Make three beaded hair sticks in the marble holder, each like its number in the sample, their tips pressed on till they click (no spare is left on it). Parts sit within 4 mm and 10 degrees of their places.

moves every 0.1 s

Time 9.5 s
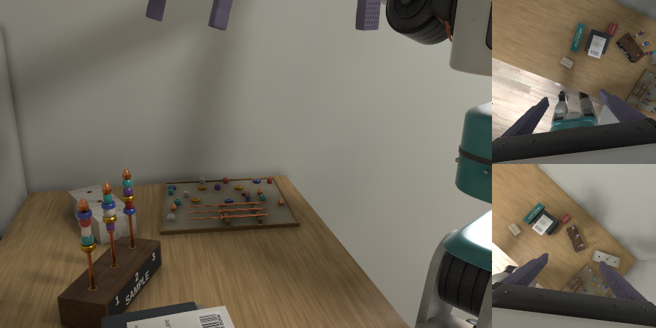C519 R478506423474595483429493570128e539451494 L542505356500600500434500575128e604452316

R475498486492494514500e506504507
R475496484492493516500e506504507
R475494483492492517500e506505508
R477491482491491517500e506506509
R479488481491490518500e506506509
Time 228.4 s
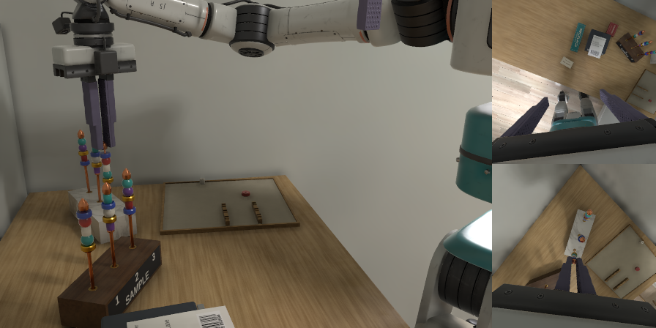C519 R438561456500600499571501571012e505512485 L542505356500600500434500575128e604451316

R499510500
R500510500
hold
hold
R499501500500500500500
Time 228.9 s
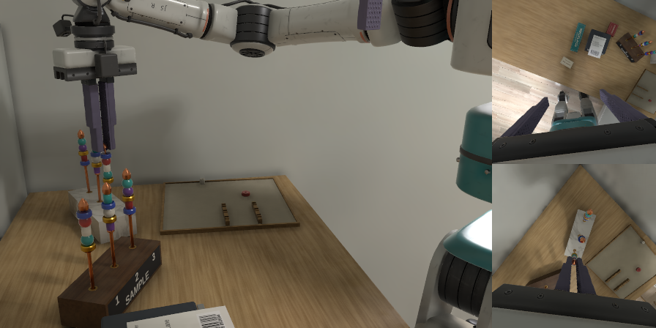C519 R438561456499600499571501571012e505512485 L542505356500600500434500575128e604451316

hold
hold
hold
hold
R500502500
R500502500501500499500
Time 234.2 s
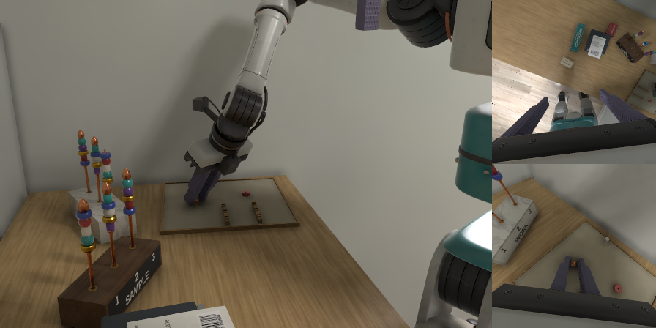C519 R474599489461583540571500570022e525488506 L542505356500600500434500575128e604451316

R500497500
R500493501
R499492501498500498500
R500494500494500494500
R500497500490500491500
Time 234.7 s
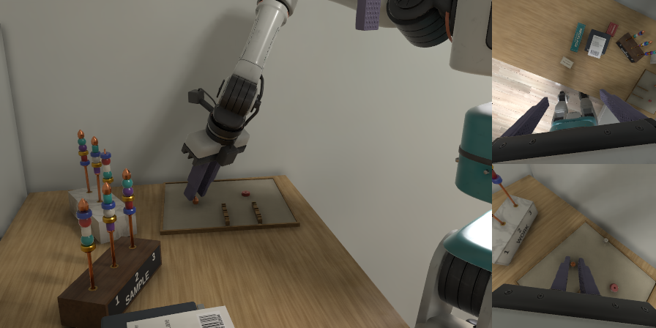C519 R474597489466587535571500570021e527484507 L542505356500600500434500575128e604451316

R501498500489500489500
R501498499488500488500e509491503
R500498499488500488500
R500498499488500489500
R501498499489500489500
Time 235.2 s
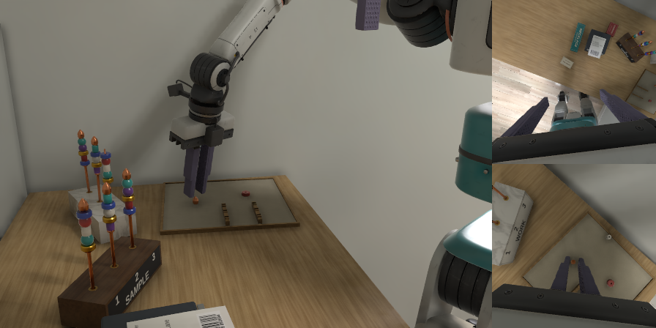C519 R474595489485598514571500570021e532480508 L542505356500600500434500575128e604451316

R501497499489500489500
R501498499488500488500
R501498499491499491500
R501499498496499496500
R501500499499500499500
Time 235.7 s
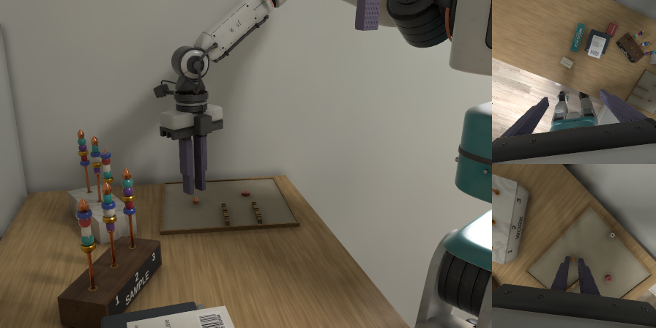C519 R474594488500600500571500571021e531482509 L542505356500600500434500575128e604451316

hold
hold
R501505500
R501510499
R501513500
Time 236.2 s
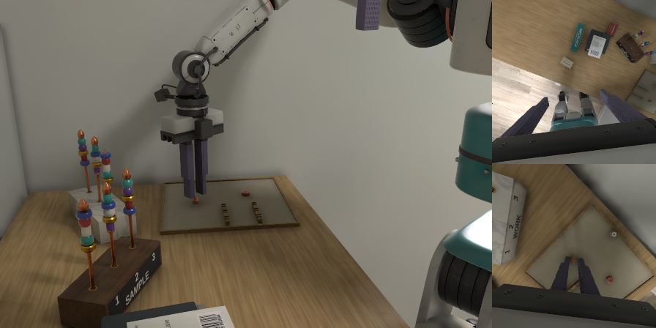C519 R475597488500600500571500571021e530483508 L542505356500600500434500575128e604451316

R500512500
R500510500
R500506500
R500503500
hold
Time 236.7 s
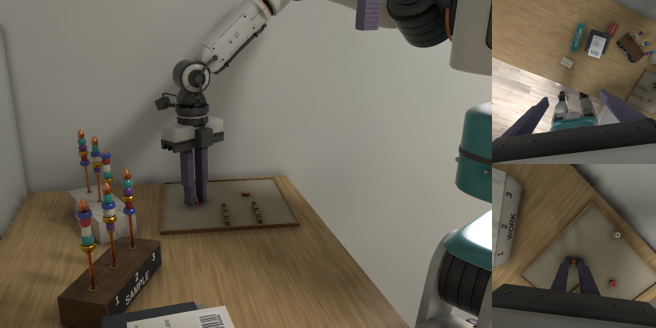C519 R475601488500600500571500571021e529485508 L542505356500600500434500575128e604451316

hold
R500500499500500500479
hold
hold
hold
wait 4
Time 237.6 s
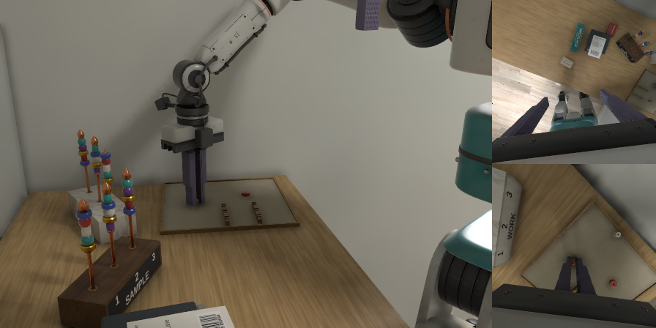C519 R475601488500600500571500571012e529485508 L542505356500600500434500575128e604451316

R500492500
R500482500
R497472498
R493465494
R485461488
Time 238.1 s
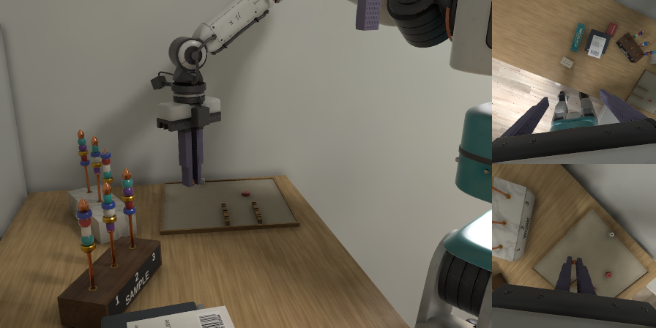C519 R472588486499600500571500571012e532481509 L542505356500600500434500575128e604451316

R479461481
R475462478
R474462478500499500500
R475461479
R476460480e482523493
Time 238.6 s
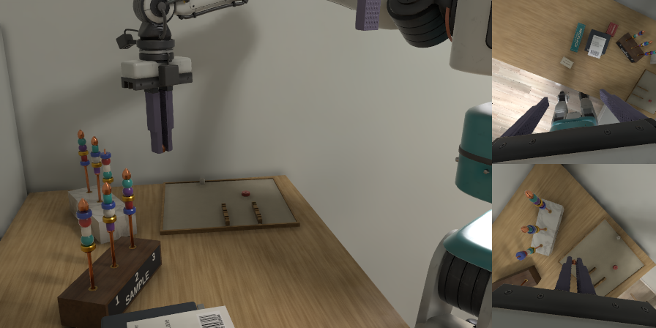C519 R459566475500600500570500571012e527485507 L542505356500600500434500575128e604451316

R480457484
R482457485
R476472480500499500500
R469491474
R468505473
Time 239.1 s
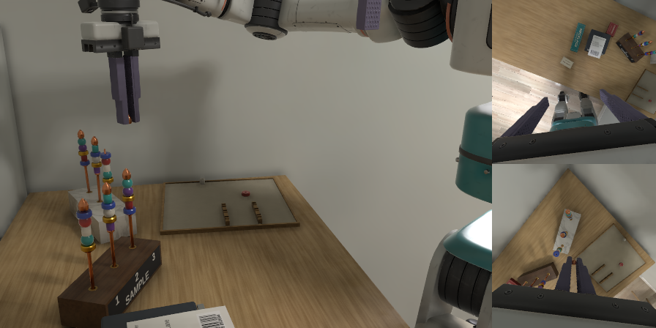C519 R446552464501600498570501572012e513505496 L541505356500600500434500575128e604451316

R472508475
R479506481
R486505487
R492503494
hold
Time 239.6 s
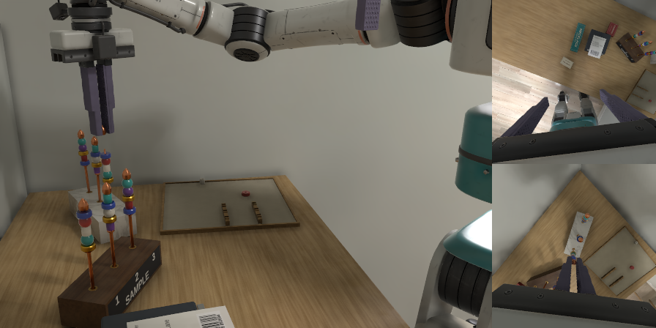C519 R438554457500600500570500572012e504513482 L541505356500600500434500575128e604451316

hold
hold
R501505497e501498503
R502510496
R502510496
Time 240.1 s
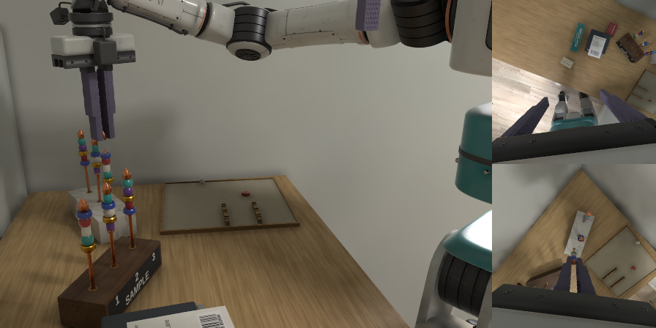C519 R438557455500600500570500572012e504513483 L542505356500600500434500575128e604452316

R502508497
R501507498
R500505499
R500503500
R500501500
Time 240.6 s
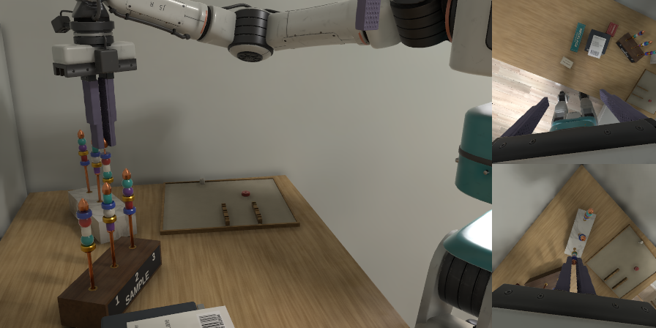C519 R439559455500600500570500572012e505514484 L542505356500600500434500575128e604452316

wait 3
R500501500
R500502500
R500502500
R500501500
R500502500
hold
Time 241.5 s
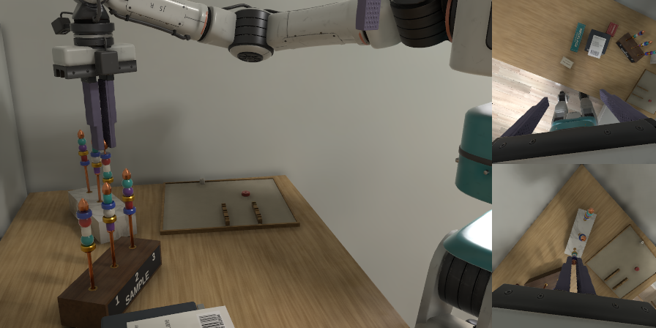C519 R439560455500600500570500572012e505514484 L542505356500600500434500575128e604452316

R500502500
R500502500
hold
R500502500
hold
hold
hold
R500502500
R500503500
hold
hold
R500504500
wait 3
R500506501
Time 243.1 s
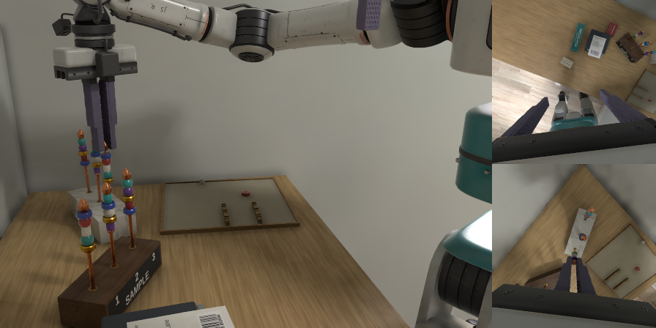C519 R439561454499600499570501572012e505514484 L542505356500600500434500575128e604452316

R500508501
R500510501
R499511500
R499510500
hold
R500507501
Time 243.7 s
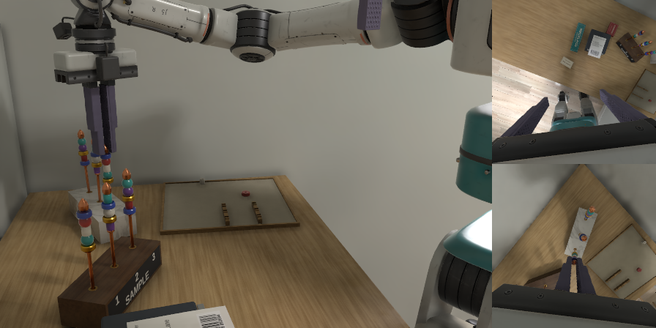C519 R439562454499600499570501572012e505514485 L542505356500600500434500575128e604452316

hold
R500507501501500499509
R499504500
R498500500
R499500501500500500500
R500500502
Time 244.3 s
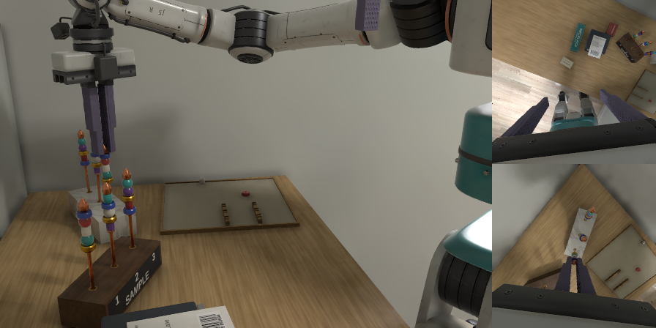C519 R438562455500600500570500572012e505514484 L541505356500600500434500575128e604452316

R501500504
R500500504500500500509
hold
R500500501
hold
hold
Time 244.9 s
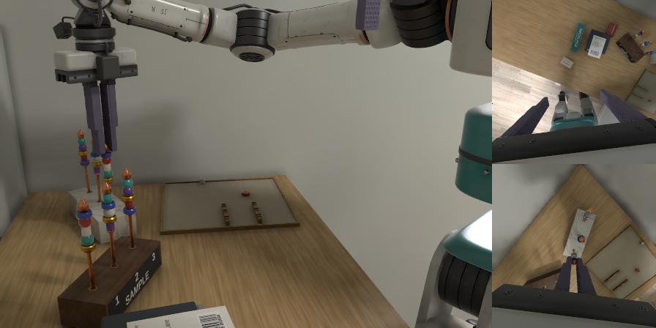C519 R439562456500600500570500572013e505514485 L542505356500600500434500575128e604452316

R500500500500500500512
hold
hold
R500495500
R500489500500500500540
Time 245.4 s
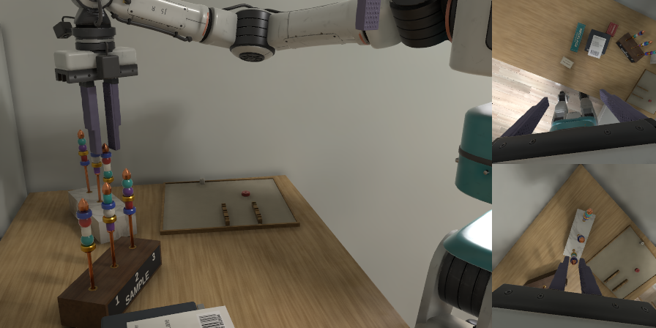C519 R439561456500600500570500572025e505514485 L542505356500600500434500575128e604452316

R501480501500500500540
R503473504500500500540
R509470510500500500540e504486509
R517471517500500500525
R520475520
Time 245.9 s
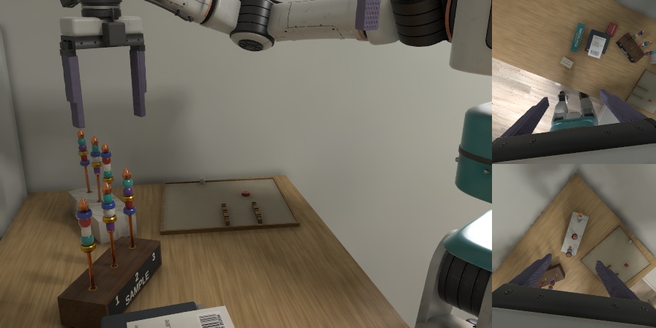C519 R443548460499600500570501572110e507508489 L542505356500600500434500575128e604451316

R517479518
R513485513
R509490509
R505495505
R502498502
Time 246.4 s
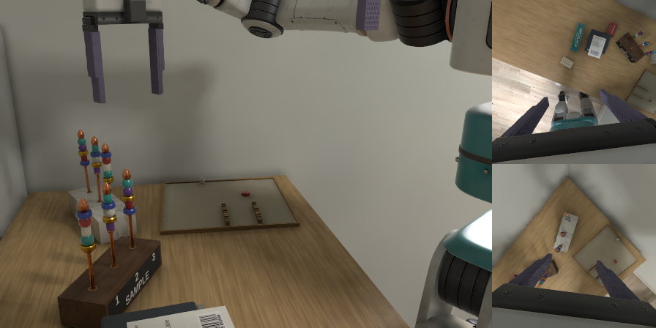C519 R449540467499600500570501572110e512503495 L542505356500600500434500575128e604451316

hold
hold
R492503503501500501460
R484505507503500502460
R474508512504500504460
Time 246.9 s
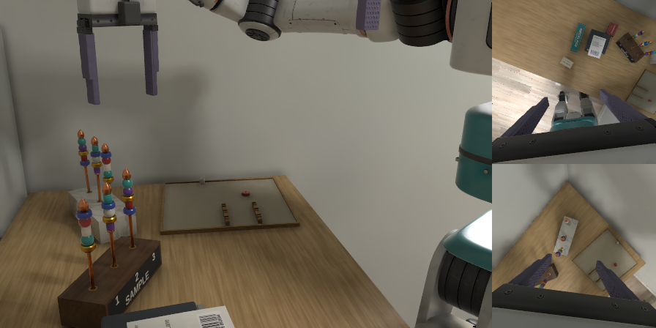C519 R445541469498600502570500572110e510505493 L542505356500600500434500575128e604451316

R465511516506501506500
R458513519507501507500
R455514520508500508460
R458514519507500508460
R466514516507501508460
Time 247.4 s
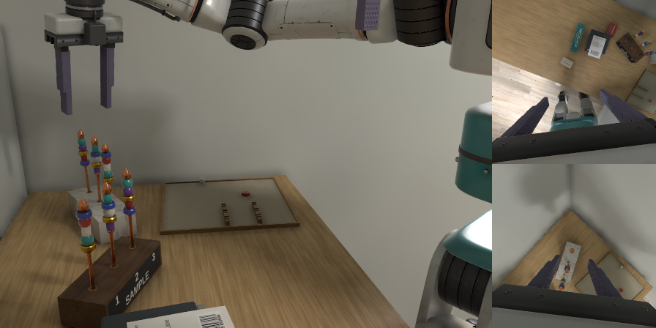C519 R423549479487598513571500571070e503508482 L541505356500600500434500575128e604451316

R478514511506501506460
R489513506504500505464
R496508502
hold
hold
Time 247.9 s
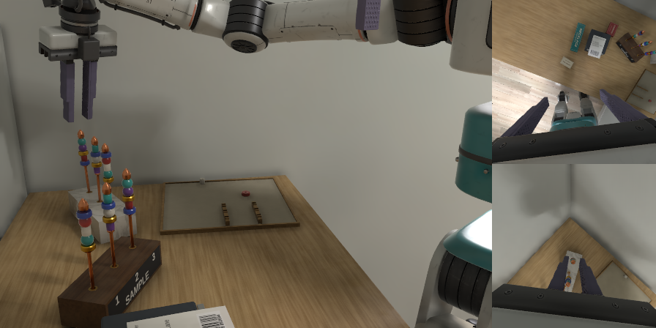C519 R419553481481597518571500571024e503509481 L542505356500600500434500575128e604451316

hold
R500501500
hold
R500500500
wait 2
R500506500
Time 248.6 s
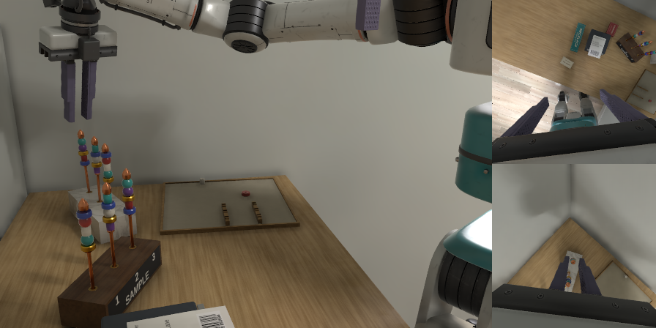C519 R419553481481597518571500571024e503509482 L542505356500600500434500575128e604451316

R500512500
R500515500
R499515499
R499512499
R500508499
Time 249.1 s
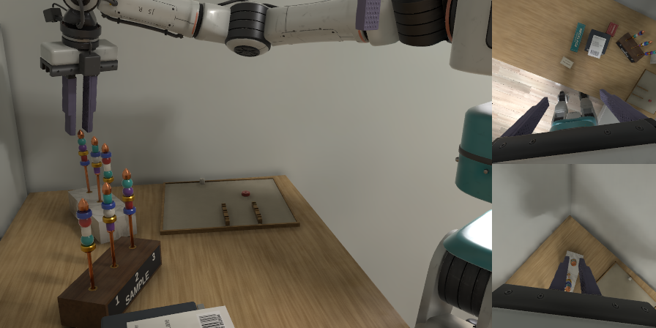C519 R419560481481597518571500571024e504511483 L542505356500600500434500575128e604451316

R500504500
hold
hold
R500500500500500500476
hold
hold
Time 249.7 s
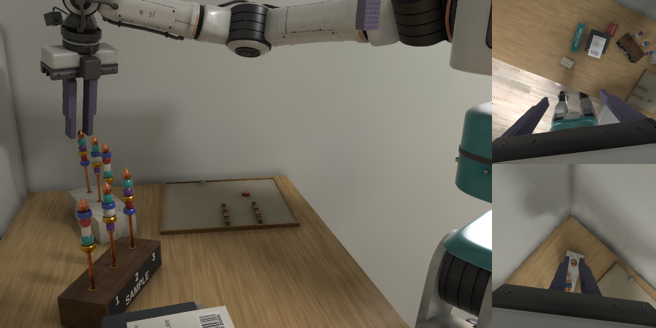C519 R419561481481597518571501571016e504511483 L542505356500600500434500575128e604451316

hold
hold
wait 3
R499500501500500500509
R499500502
R500500501
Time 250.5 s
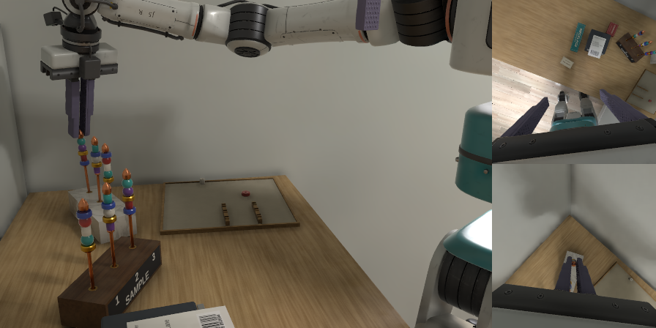C519 R419561481481597518571501571012e504511483 L542505356500600500434500575128e604451316

R502500500
R504500499
R505500499500500500509
hold
hold
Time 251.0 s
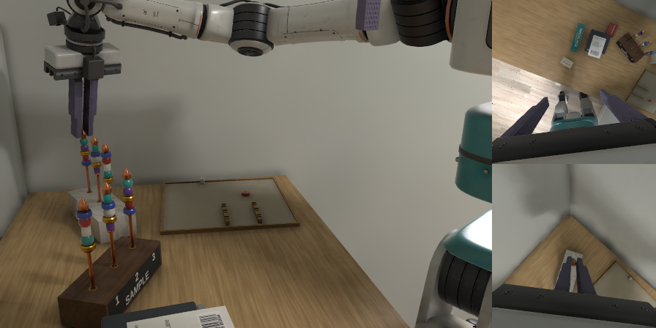C519 R420561481481596518571501571013e505511485 L542505356500600500434500575128e604451316

R500500500500500499500
hold
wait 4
R500500500500500500512
hold
hold
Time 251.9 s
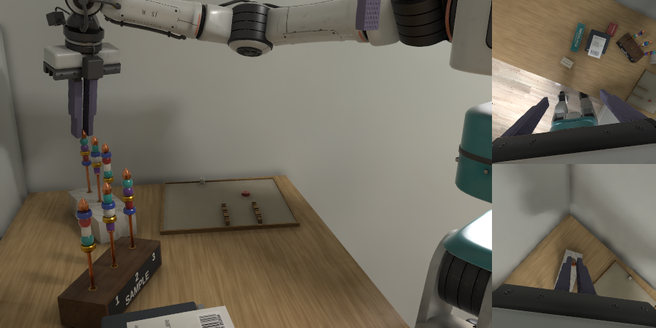C519 R420561481482597518571500571013e505511484 L542505356500600500434500575128e604451316

hold
hold
hold
R500499500
R500492500
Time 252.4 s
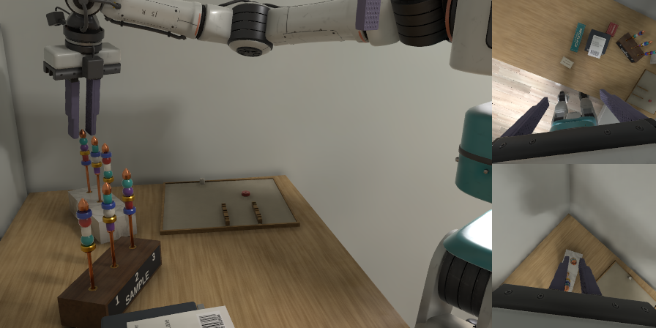C519 R420561481482597518571500571025e504511484 L542505356500600500434500575128e604451316

R501484500500500500540
R506475498500500500540
R513470496500500500540
R525471493500500500540
R535475490500500500540
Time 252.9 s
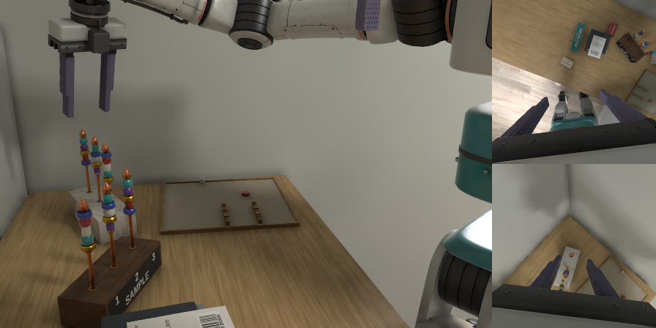C519 R426548479481597518571500571065e507508488 L541505356500600500434500575128e604451316

R536480489500500500540
R531484490500500499540
R523488493499500499540
R515493495499500499529
R508497498
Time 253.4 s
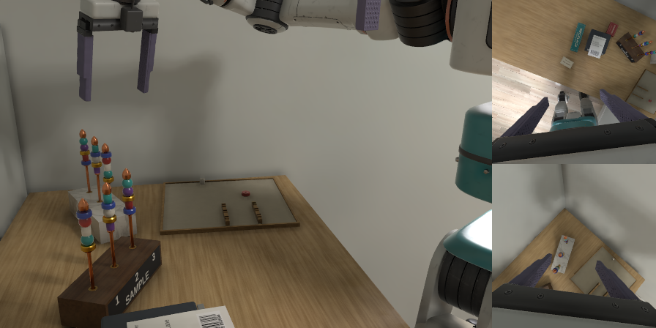C519 R441540475481596519571501571110e514501498 L542505356500600500434500575128e604451316

hold
hold
hold
hold
hold
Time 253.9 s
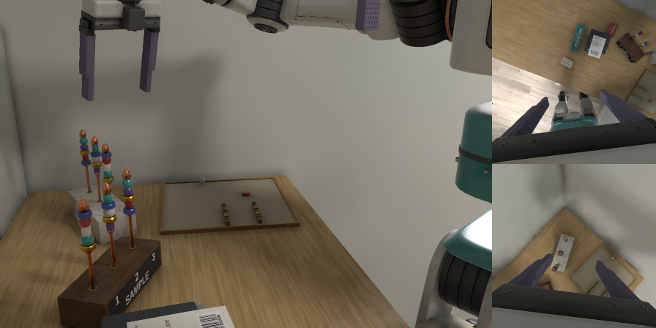C519 R441540475481597518571500571110e514501498 L542505356500600500434500575128e604451316

hold
hold
hold
hold
hold
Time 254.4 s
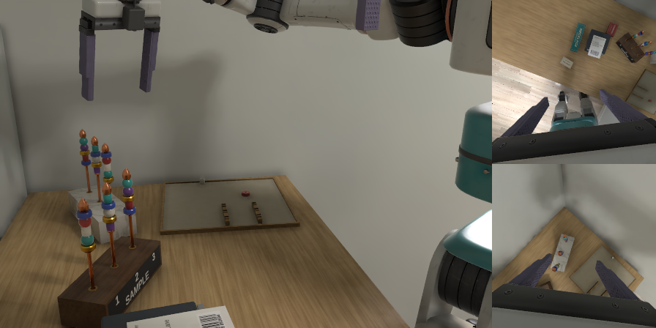C519 R441540475481597518571500571110e514501498 L542505356500600500434500575128e604451316

done
